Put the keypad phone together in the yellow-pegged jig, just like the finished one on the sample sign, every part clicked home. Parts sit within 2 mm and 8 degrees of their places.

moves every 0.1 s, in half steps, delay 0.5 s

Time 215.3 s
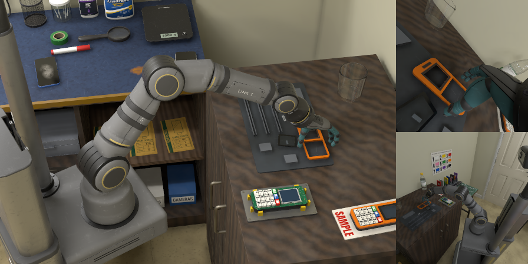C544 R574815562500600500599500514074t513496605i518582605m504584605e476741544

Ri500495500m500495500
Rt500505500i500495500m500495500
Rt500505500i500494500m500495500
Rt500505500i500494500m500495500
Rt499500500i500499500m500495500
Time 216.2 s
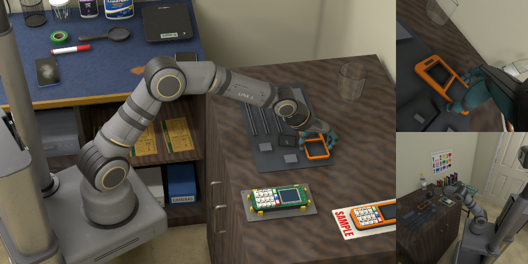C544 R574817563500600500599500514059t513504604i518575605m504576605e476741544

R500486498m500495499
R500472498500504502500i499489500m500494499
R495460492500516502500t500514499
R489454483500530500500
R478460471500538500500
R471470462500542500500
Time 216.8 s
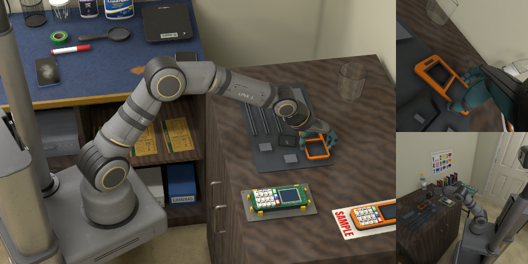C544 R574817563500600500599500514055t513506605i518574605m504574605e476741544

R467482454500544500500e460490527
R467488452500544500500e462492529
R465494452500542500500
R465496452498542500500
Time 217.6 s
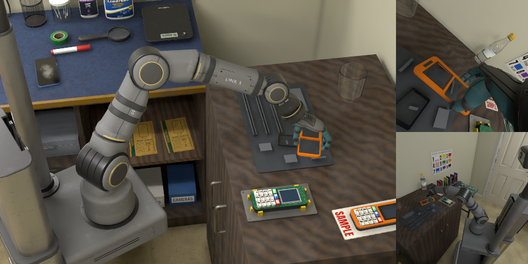C544 R567807554500600501598500478055t513505605i517573605m503574605e466738550

R465500452500542502500
R465500452498542502500
R465500452498542500500
R467500452498542500500
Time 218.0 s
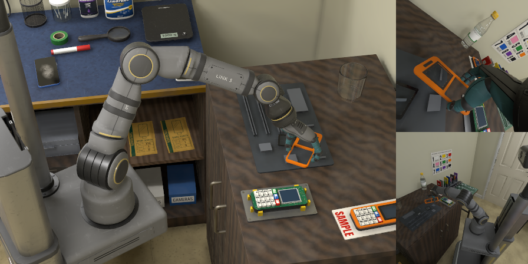C544 R561806545501600500588500453055t513505605i517573605m503574605e461737553

R465500452500542500500
R465502452500542502500
R465502452500542502500
R467504452498542502500
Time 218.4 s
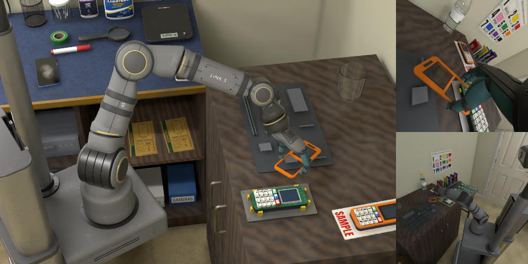C544 R554806536500600501573500431055t513505605i517573605m503574605e458738556

R467506452498544500500
R467510454500542500500
R473518462500538500500
R482524475500530502500
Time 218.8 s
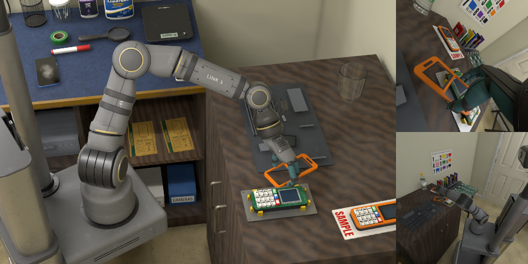C544 R547807526500600501549500413055t513505605i517573605m503574605e457739559

R491522487500518502500
hold
hold
hold
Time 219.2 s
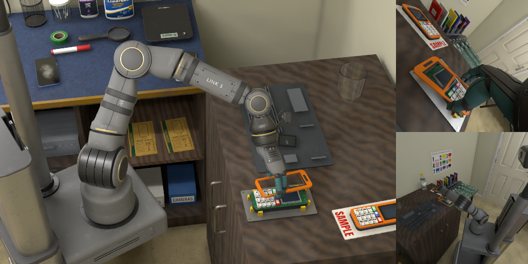C544 R541808518500600500524500403055t513505605i517573605m503574605e458742562

R502502500500502494500
R502506498501502490500
R500510498501502490500
R500512498502500494500
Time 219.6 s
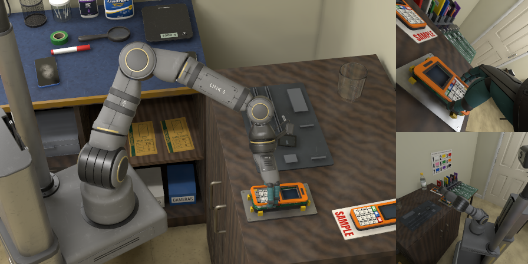C544 R539811516500600500514501401055t513505605i517573605m503574605e460744562

R500512500
R500510500
hold
R502502500t501512500i500493500m500497500
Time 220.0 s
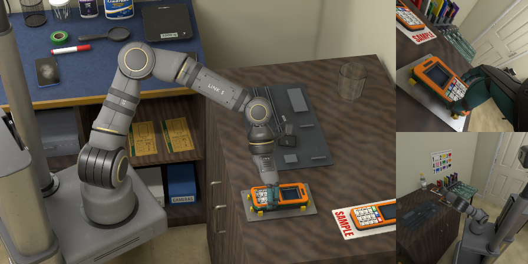C544 R539812515504600501513500401055t513505605i517573605m503574605e459744563

Rt500504500i500498500m500499500
Rt500499500i500501500m500501500
Rt500499500i500501500m500501500
Rt500498500i500502500m500502500
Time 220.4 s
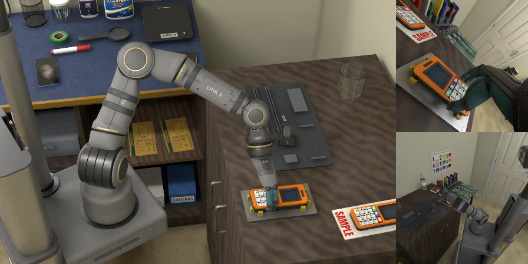C544 R539814515505600501513500401055t512505605i517573605m503573605e459744563

Rt500498500i500502500m500502500
hold
R500496498
R502490500i500501500m500501500
R508484499
R516482503
R530486504498500506500
R540492505497500510500
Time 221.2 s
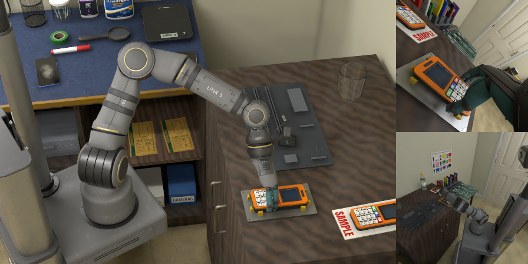C544 R539814515505600501513500401061t512502605i518576605m503576605e459744563

R542498503499500510500
R534502504
R520502503
hold
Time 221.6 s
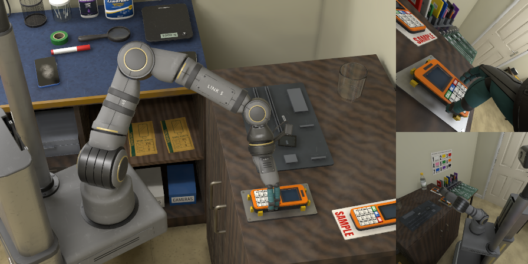C544 R540812516505600501513500401062t512502605i518577605m503577605e460744563

hold
hold
R502498500500498500500t500505500i500495500m500494500
Rt500510500i500489500m500489500
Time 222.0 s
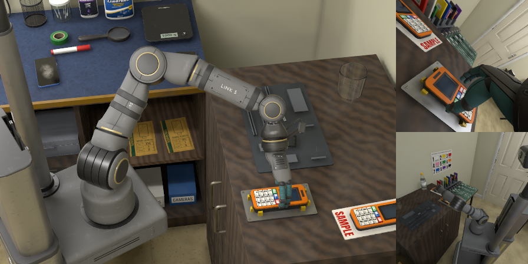C544 R547811516500600500513500401062t512502605i518577605m503577605e467747562

R504500500t500511500i500488500m500488500
R502504500t500511500i500490500m500490500
R502510500t500503500i500495500m500495500
R500514500t500503500m500497500
R500518500t500501500i500498500m500500501
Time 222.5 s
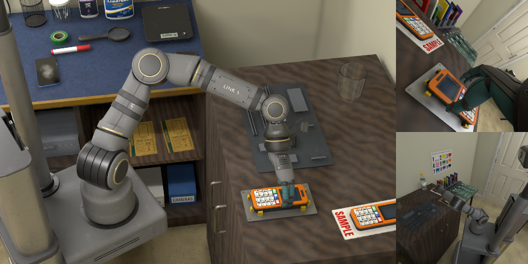C544 R548811517500600500513500401058t512504605i518574605m503574605e468747562

R500522500t501506499i500494499m500498500
Rt501512498i500491498m500496499
Rt501515497i500490498m500496499
hold
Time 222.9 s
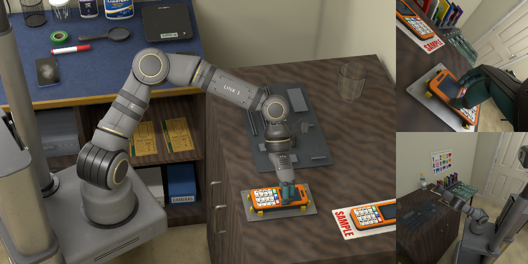C544 R549812517500600500514500401037t512513605i518563605m503563605e468748562

Rt501514498m500497500
Rt501511499i500501501m500499501
Rt501508500i500503501m500500501
Rt500507500i500504501m500501501
